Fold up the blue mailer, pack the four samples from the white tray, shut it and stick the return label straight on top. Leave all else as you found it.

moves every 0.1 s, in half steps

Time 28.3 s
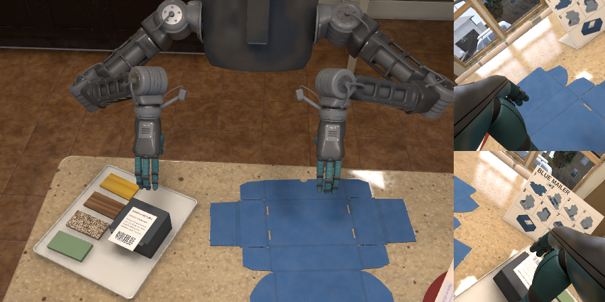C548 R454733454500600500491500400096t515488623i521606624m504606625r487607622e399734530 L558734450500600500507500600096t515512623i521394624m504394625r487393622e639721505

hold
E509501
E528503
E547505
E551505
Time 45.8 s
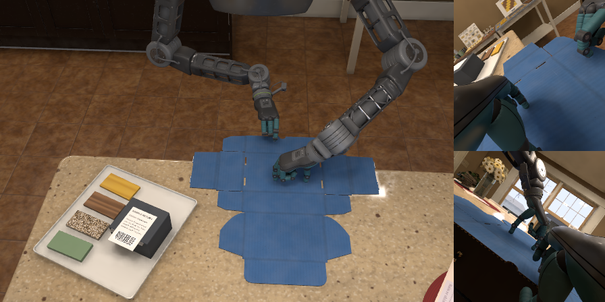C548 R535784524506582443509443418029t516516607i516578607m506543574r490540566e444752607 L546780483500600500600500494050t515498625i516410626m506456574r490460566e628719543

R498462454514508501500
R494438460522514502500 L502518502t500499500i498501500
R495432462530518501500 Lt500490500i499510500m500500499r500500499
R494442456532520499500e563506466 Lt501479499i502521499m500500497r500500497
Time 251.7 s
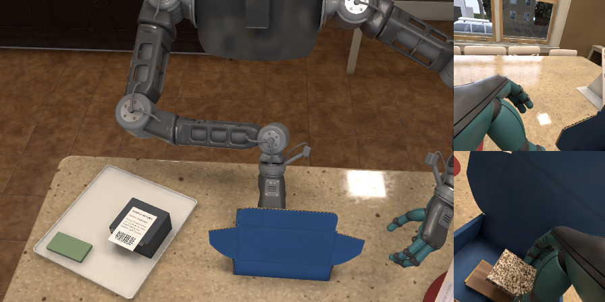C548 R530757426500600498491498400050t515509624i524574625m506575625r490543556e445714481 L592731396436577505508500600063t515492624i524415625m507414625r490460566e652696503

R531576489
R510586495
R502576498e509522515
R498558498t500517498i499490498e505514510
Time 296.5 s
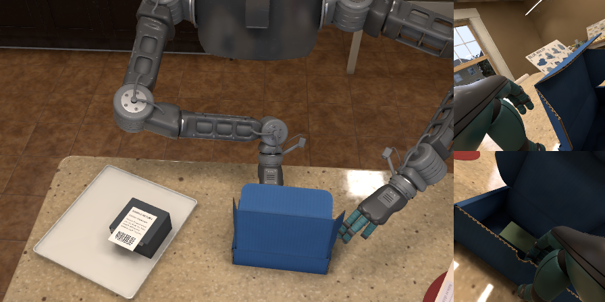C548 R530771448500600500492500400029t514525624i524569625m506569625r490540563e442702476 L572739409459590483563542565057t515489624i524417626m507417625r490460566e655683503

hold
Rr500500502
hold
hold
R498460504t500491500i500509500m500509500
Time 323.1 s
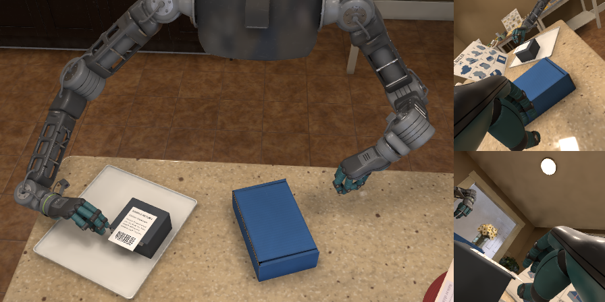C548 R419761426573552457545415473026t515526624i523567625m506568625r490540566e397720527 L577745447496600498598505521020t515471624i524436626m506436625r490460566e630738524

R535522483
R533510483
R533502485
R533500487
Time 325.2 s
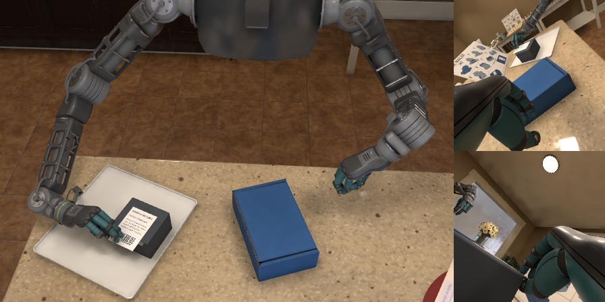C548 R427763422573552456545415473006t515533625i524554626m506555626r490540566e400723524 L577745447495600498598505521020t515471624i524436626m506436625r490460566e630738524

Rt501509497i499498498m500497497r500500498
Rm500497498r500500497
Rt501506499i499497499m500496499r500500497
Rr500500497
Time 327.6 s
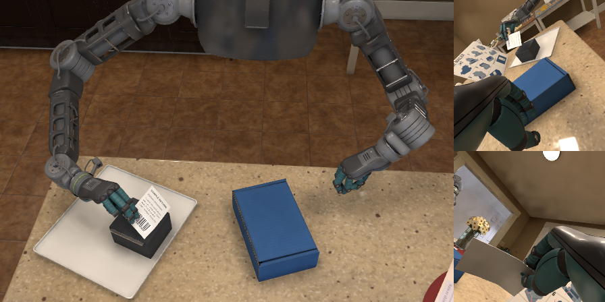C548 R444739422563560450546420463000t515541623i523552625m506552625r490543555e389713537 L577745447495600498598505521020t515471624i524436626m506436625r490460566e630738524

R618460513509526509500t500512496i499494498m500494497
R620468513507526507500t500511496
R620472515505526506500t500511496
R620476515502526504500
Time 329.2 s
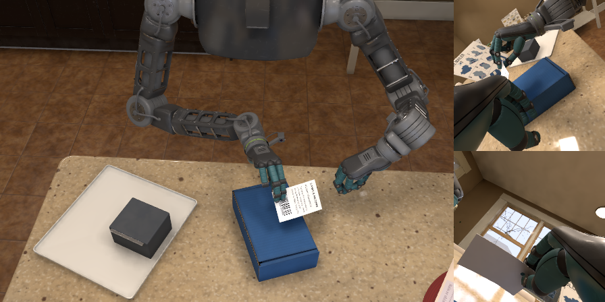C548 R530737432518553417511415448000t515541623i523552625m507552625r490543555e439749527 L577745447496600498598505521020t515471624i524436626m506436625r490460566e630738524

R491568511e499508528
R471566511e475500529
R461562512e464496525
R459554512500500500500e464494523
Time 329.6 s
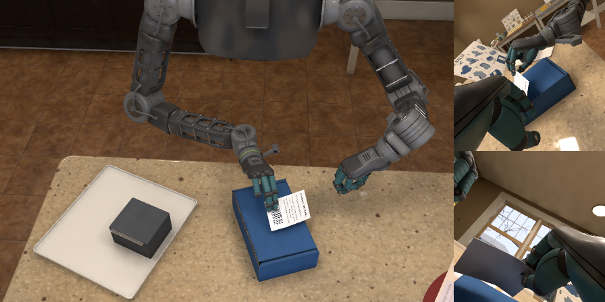C548 R525749434518553417510415448000t515541623i523552625m507552625r490543555e436749533 L577745447495600498598505521020t515471624i524436626m506436625r490460566e630738524

R463546512e470494519
R469540509e475494516
R472534507e479494512
R478526506e485494509
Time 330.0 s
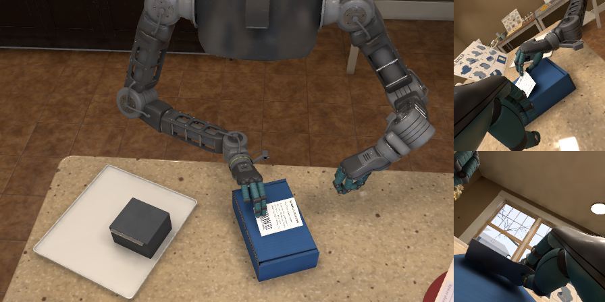C548 R518757436517553417510415448000t515541623i523552625m507552625r490543555e430748536 L577745447495600498598505521020t515471624i524436626m506436625r490460566e630738524

R488516503
hold
hold
hold
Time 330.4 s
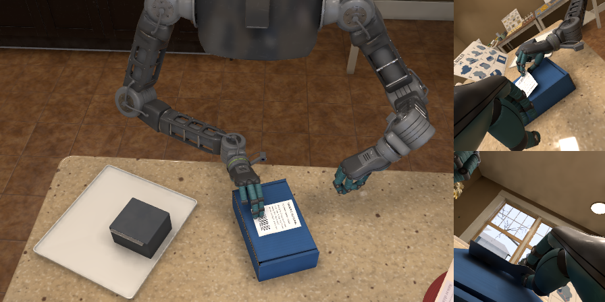C548 R518758436517553417510415448000t515541623i523552625m507552625r490543555e429748537 L577745447495600498598505521020t515471624i524436626m506436625r490460566e630738524

R502498502500504500500 L467508491500490500500
R502498504500508500500 L436516482500480500500
L415520476500476502500e454526482
L417520476500476502500e450526483
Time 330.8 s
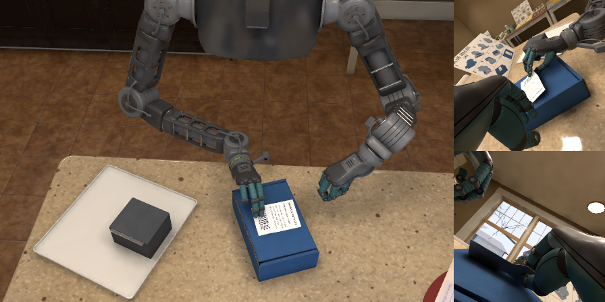C548 R518758436514553416508415448000t515541623i523552625m507552625r490543555e431748538 L565748443495600498594505533020t515471624i524436626m506436625r490460566e625740522

Ri500497499 L417520476500474502500e448524483
R500500500 L418520478500474500500e448522485
L418520478500474500500
L422518479500478500500
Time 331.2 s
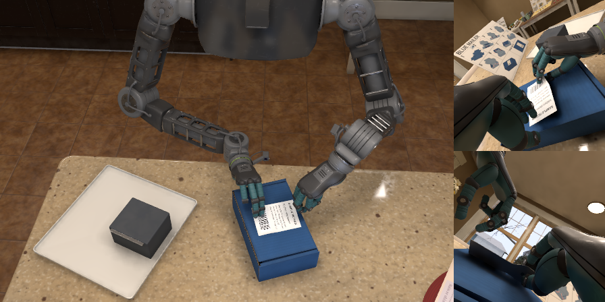C548 R518758436514553416509415448000t515541623i524552625m507552625r490543555e431748538 L549753438496600498587505550020t515471624i524436626m506436625r490460566e614745518

L449512487498486502500
L479504494498494502500
hold
hold
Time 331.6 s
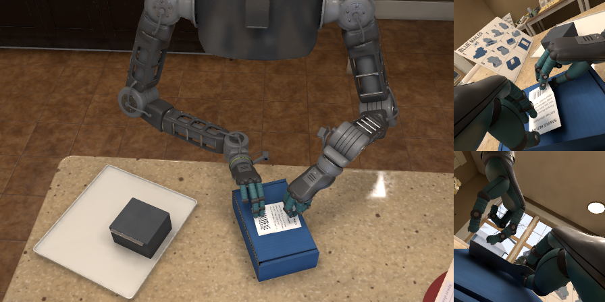C548 R518758436515553416509415448000t515541623i524552625m507552625r490543555e431748538 L544754437495600497584506553021t515471624i524436626m506436625r490460566e610746517

hold
hold
L502500502
L504500502
hold
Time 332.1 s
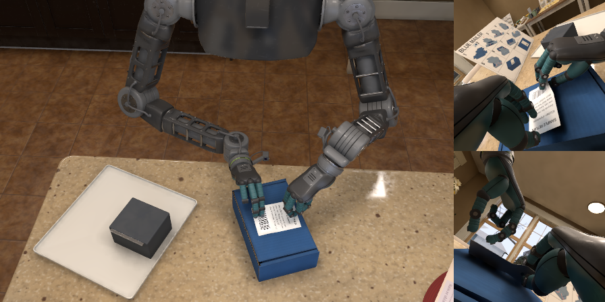C548 R518758436515553416509415448000t515541623i524552625m507552625r490543555e431748538 L544754437495600497584506553021t515471624i524436626m506436625r490460566e610746517

hold
hold
L479514494
L463528489
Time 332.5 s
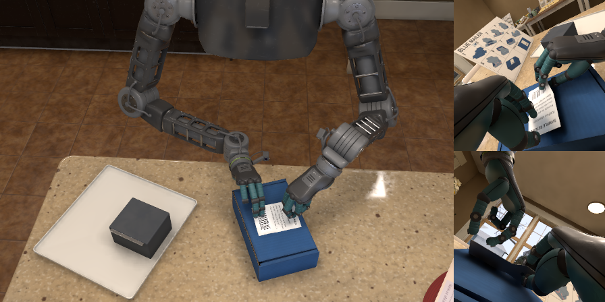C548 R518758436515553416509415448000t515541623i524552625m507552625r490543555e431748538 L542755436495600497585506553021t515471624i524436626m506436625r490460566e610747517

L465534491
L482530496
L494528501
L496526502
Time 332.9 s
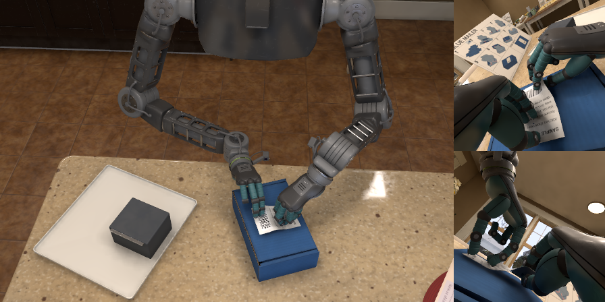C548 R518758436515553416509415448000t515541623i524552625m507552625r490543555e431748538 L539761435495600496584506553020t515471624i524437625m506436625r490460566e607748517

Rm499495497 L498518502
hold
hold
Lt500500501
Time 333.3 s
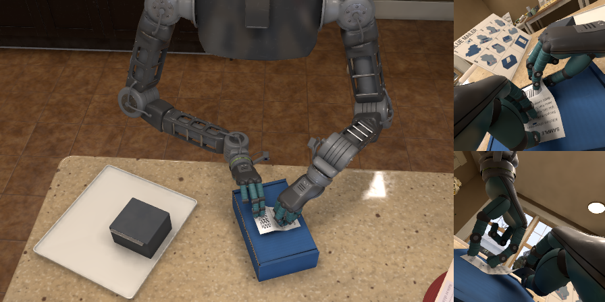C548 R518758436515553416509415448000t515541623i524552625m507552625r490543555e431748538 L539761435495600496585506553020t515471624i524436625m506436625r490460566e607748518

hold
Rt499504499i500499500m500497499
Rt501500500i500500501m500499500
Rt500498500i500502500m500502500
Rt500496500i500504500m500504500
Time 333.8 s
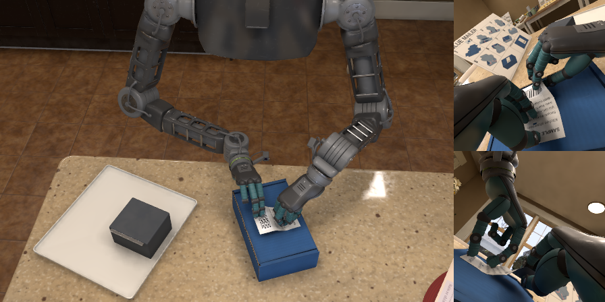C548 R518758436515553416509415448000t515539623i524552626m507553626r490543555e431748538 L539761435496600497585506553020t515471624i524436626m506436625r490460566e607748518

Rt500492500i500510499m500511499r500499503
Rt500490501i500509500m500509500r500498506
Rt500490501r500497506 Lt500501501
Rt500492500m500501500r500499506
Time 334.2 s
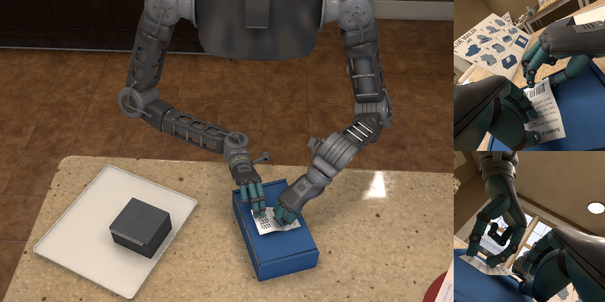C548 R518758436514553416509415448017t515530624i524562625m507563625r490541561e431748538 L539761435496600497585506553020t515471625i524436626m506436625r490460566e606748518

Rt500494500r500500505 Lt500501500
hold
Rt500497501
hold
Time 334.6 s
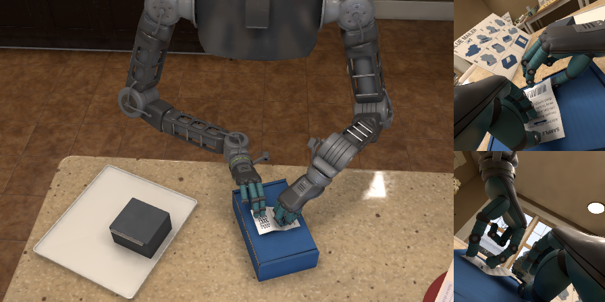C548 R518758436515552416509415448020t515527624i524562625m507563625r490541566e431748538 L539761435496600496585506553021t515471624i524436626m506436625r490460566e607748518

Rt500498501
R498502504t500489500i500509500m499508500
R491500509t500483500i500513500m499512500
R481498516t500481500
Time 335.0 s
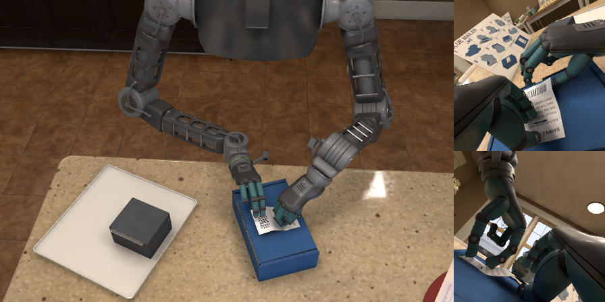C548 R518757436515552416508415448030t516524624i524570625m506570625r490541566e430748538 L539761435496600496585506553021t516471624i524436626m506436625r490460566e607748518

R470500525t499482500
R465500529t497483500 Lt498502501
R457494534t494484500
R454484542t491485500 Lt497506502
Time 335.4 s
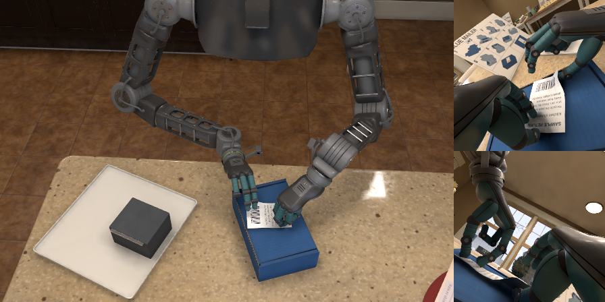C548 R512756441515552416508415448044t518516624i524575625m506575625r490541566e424746542 L539762435495600496585506553016t516467624i524436626m506436625r490460566e606748518

R457468556t493488500 Lt497507502
R460450568e443470539 Lt497507502
R463438574t498499500e441464540 Lt498508501
R463436576t500503500e443460539 Lt498509501
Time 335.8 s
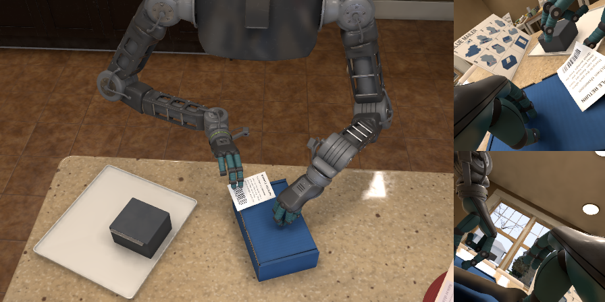C548 R503747454515553416509415448055t512504624i524575625m506575625r490541566e413740550 L538761435495600496584506553017t515467624i524436626m506436625r490460566e606748518

R465436574t501506500 Lt497510501
R466440569t501507500
R478462544t502507500 Lt497510502
R492486519t502507500 Lt498511502
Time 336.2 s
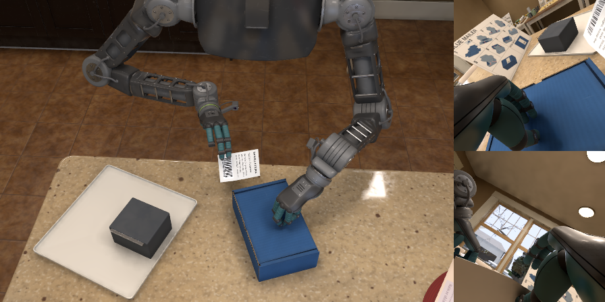C548 R496736467515553416509415448048t513512624i524575625m506575625r490541566e403732557 L538761435495600496584506553018t515469624i524436626m506436625r490460566e606748518

Rt502506501 Lt498511502
R502500500
Rt501503500 Lt498511502
Rt501502500 Lt498512502
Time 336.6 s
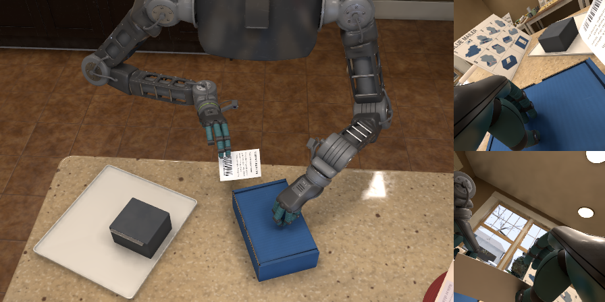C548 R496736467515553416509415448042t515518625i524575625m506575625r490541566e403732557 L538761435495600496584506553019t515469624i524436626m506436625r490460566e606748518

Rt501501500
Rt501500500
Rt501499500 Lt497512502
Rt500499500
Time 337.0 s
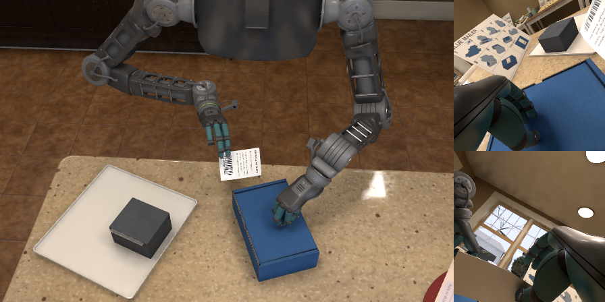C548 R496736467515553416509415448041t516518624i524575625m506575625r490541566e403732557 L538761435495600496584506553019t515470624i524436626m506436625r490460566e606748518

Rt500499500 Lt497513502
Rt500499500
Rt499498500
L506510503t498513501
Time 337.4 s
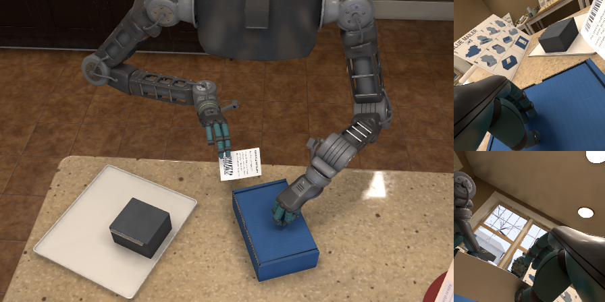C548 R496736467515553416509415448043t516517624i524575625m506575625r490541566e403732557 L538761435495600496584506553019t515470624i524436626m506436625r490460566e606748518

L511494505
R502502500 L517472506t498513501
R516500478 L533460507t499506501
R530500451 L549460505500500500500t501493500
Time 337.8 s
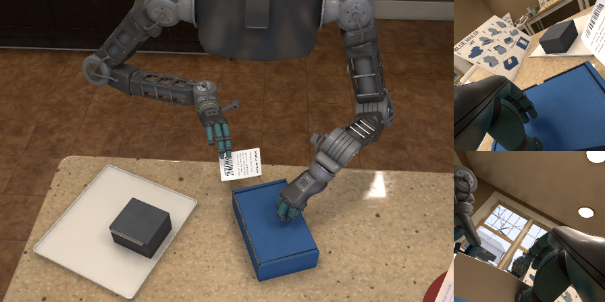C548 R497736466515553416509415448044t515516624i524575625m506575625r490541566e405733556 L541757436495600497584506553032t513482626i524436626m506436625r490460566e608747517

R542500436 L571474507t502490499
R544502434 L585486510t502491499
R542502436e553536447 L590494514t501495499
R542500436e553530445 L587496512
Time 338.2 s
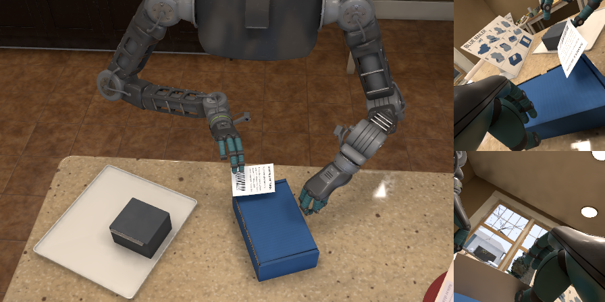C548 R506736452514553416509415448044t515516624i524575625m506575625r490541566e416742548 L557753438495600497584506553022t515472625i524436626m506436625r490460566e617745522

R544500436e553526447 L559498507
R542500436e553522449
R542502436e553518447
R540502436t500501500e551512449 L498500500
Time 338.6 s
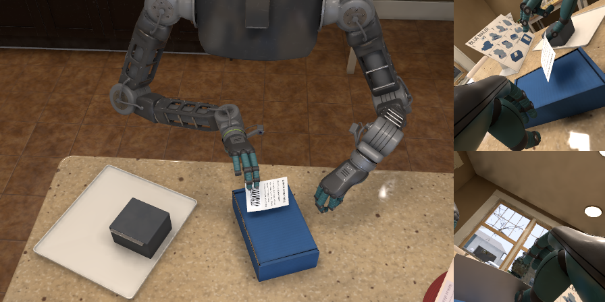C548 R514736439514553416509415448044t515516624i524575625m506575625r490541566e426747537 L564753439495600497585506553021t515471624i524436626m506436625r490460566e621744525

R539510442
R532520453
R517534472
R505542491
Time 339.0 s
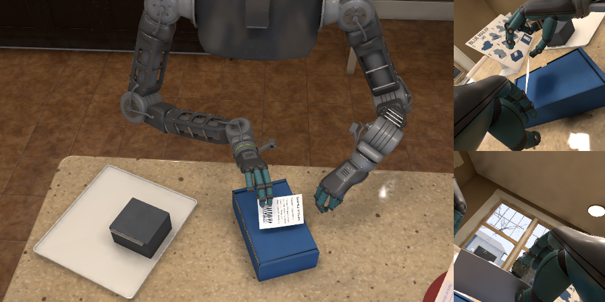C548 R521740430514553416509415448043t515517625i524575625m506575625r490541566e434748530 L564753439495600497585506553021t515471624i524436626m506436625r490460566e621744525

R496544504
R493542509
R491538509
R491534509e489498507
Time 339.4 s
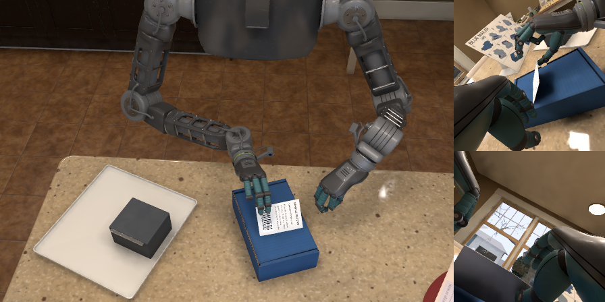C548 R520748431515553416509415448043t515517625i524575625m506575625r490541566e434749533 L564753439495600497585506553021t515471624i524436626m506436625r490460566e621744525

R493532509t500500499
R494528505
R498520504
Rt500499500
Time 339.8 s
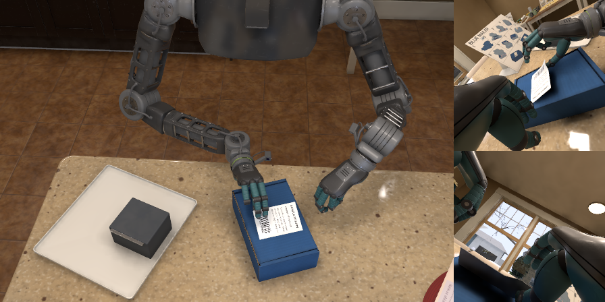C548 R519754432515553416509415448043t515517624i524575625m506575625r490541566e432748534 L564753439495600497585506553021t515471624i524436626m506436625r490460566e621744525

hold
hold
R498500496500492500500 L469500491
R498500496500486500500t500500501 L438500480
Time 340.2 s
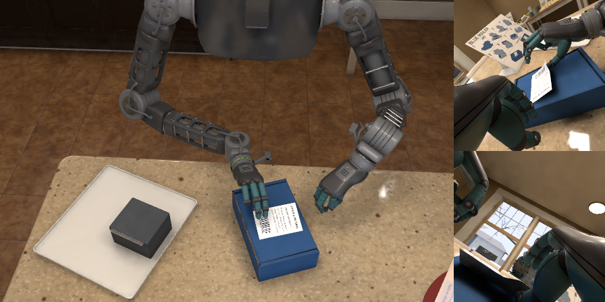C548 R519754432516553417509415448044t515516624i524575625m506575625r490541566e432748534 L563753439495600497584505553021t515471624i524436626m506436625r490460566e620744524

L417498474
R498498498500496500500 L426498477
L455500486
hold
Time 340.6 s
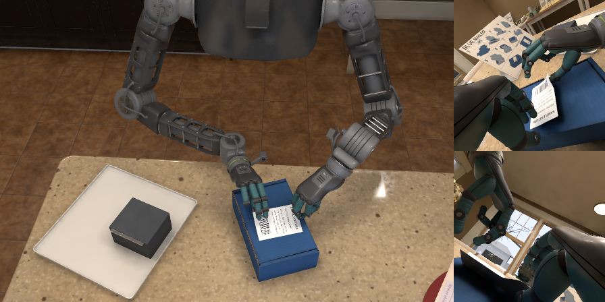C548 R519754432520553417512415449044t515516625i524575625m506575625r490541566e429747534 L549753434496600497584505553021t515471624i524436626m506436625r490460566e612745516

hold
hold
L481508488
L462518477
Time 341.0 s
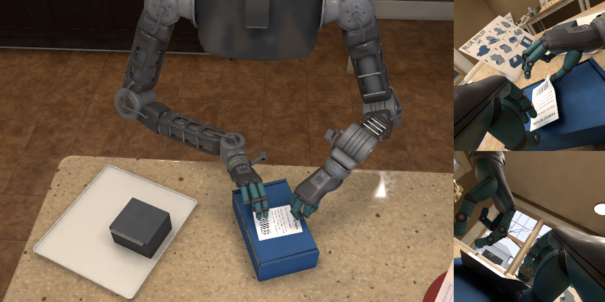C548 R519754432520553417512415449044t515516625i524575625m506575625r490541566e429747534 L548753434496600497584505553021t515471624i524436626m506436625r490460566e611745515

L458526476
L470528485
L486526499
L493522507
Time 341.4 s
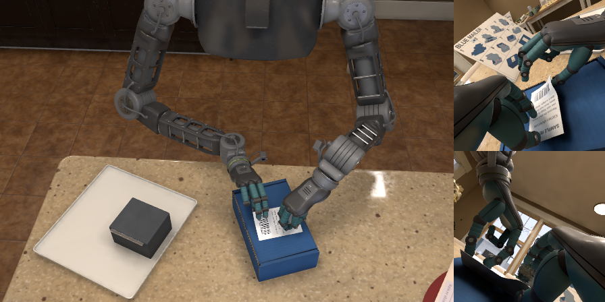C548 R519754432520553417512415449044t515516625i524575625m506575625r490541566e429747534 L541759430495600497584505553021t515471624i524436626m506436625r490460566e607746513

L497520508
L498518504
Rt500500499
hold
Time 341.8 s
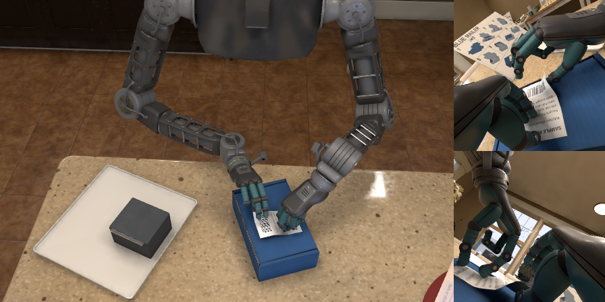C548 R519753432520553417512415449044t515516625i524575625m506575625r490541566e429747534 L541761431495600497584506553020t515471624i524436626m506436625r490460566e607747515

L500506502
hold
hold
L500484504
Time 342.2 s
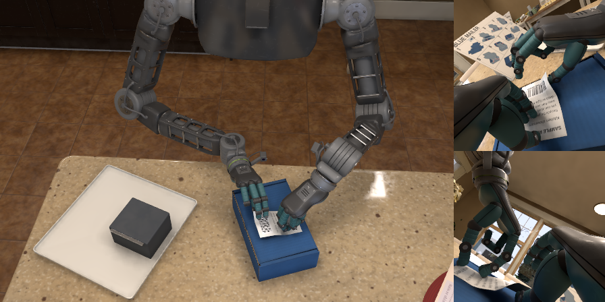C548 R519754432520553417512415449044t515516624i524575625m506575625r490541566e429747534 L541761431495600497584506553020t515471624i524436626m506436625r490460566e607747515

L499466510
Rt500500501 L495462531
L491480549
Rt499501501 L491506549
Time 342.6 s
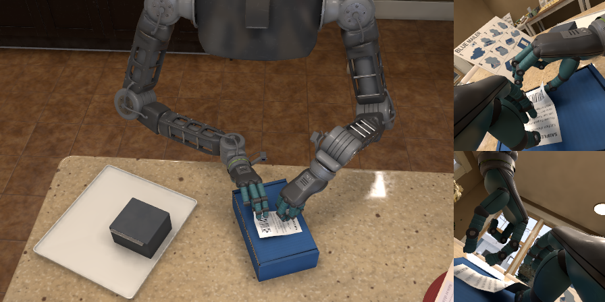C548 R519753431520553417512415449044t515516624i524575625m506575625r490541566e429747534 L540756437495600496584506553020t515471624i524436626m506436625r490460566e608747516

L491524533
L495532514
L497532506
L498522504
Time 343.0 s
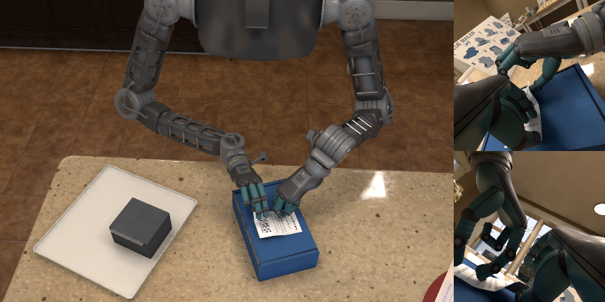C548 R519754432520553417512415449043t515517625i524575625m506575625r490541566e429747534 L538761441495600497584506553020t515471624i524436626m506436625r490460566e608748522

Rt500500499
hold
L500504500
L502486500
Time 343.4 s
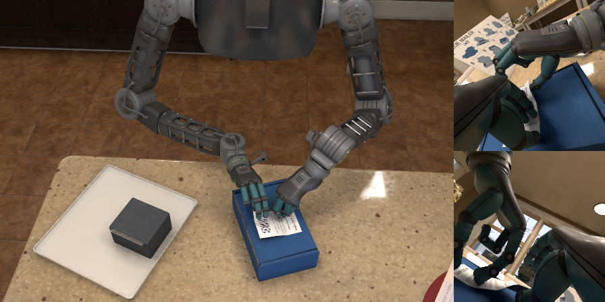C548 R519754432520553417512415449043t515517624i524575625m506575625r490541566e429747534 L538761441496600497585505553020t515470624i524436626m506436625r490460566e608748522

L504468498
Rt501500500 L507460485
L512466473
L508482477
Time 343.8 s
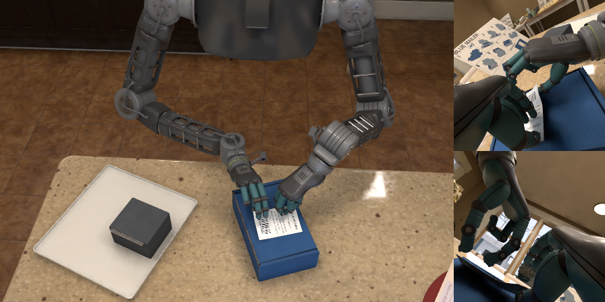C548 R519754432520553417512415449043t515517624i524575625m506575625r490541566e429747534 L540755439495600497584506553020t515471624i524436626m506436625r490460566e608747518

L503492490
hold
hold
hold
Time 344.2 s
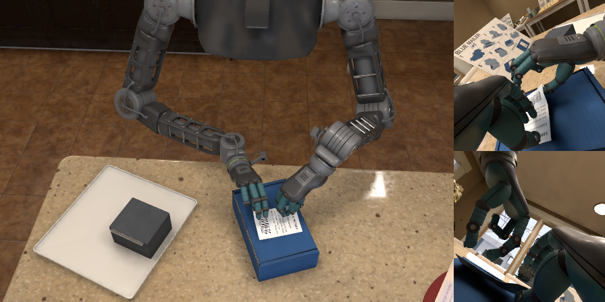C548 R519754432520553417512415449043t515517624i524575625m506575625r490541566e429747534 L540754438495600497584506553020t515471624i524436626m506436625r490460566e608747516

Rt500500501
Ri500495500m500495500
R498504502i500489500m500488500
R498508504i500489500
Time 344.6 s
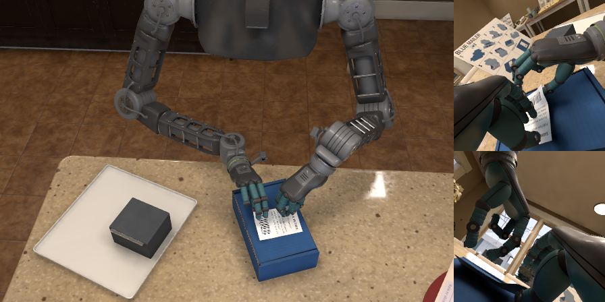C548 R519754432520553417512415449038t515517625i524570625m506569625r490541566e429747534 L540754438495600497584506553020t515471624i524436626m506436625r490460566e608747516

R498510504t500506499i500502500m500502500
R498510504t500511498i499504499m500505499r500500498 L500502500
R498510504t501515497i499501499m500502498r500500497 L491512495
R498510504r500500497 L481522492
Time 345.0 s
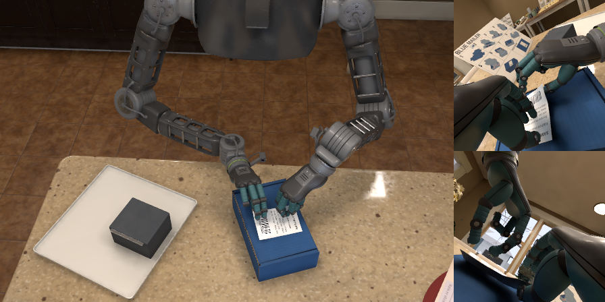C548 R518756433520553417512415449027t516527623i523569625m506569624r490541564e429747534 L540755437495600497584506553020t515471624i524436626m506436625r490460566e607747516

R498510504t500510498i500494499m500494499r500500497 L481526494
R498508504r500500497 L490524497
R500508504t500505499i500496500m500495500r500500497 L498524500
R500508504t500504500i500497500m500497500r500501497 L500520502
